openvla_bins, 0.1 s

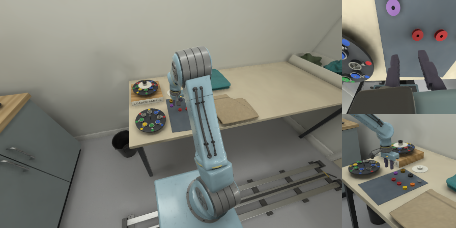R 26 -70 806, 0 67 74, 92 -29 26, 31. Camera 638, 0 -67 -74

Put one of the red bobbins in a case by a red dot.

133 133 137 128 128 128 110
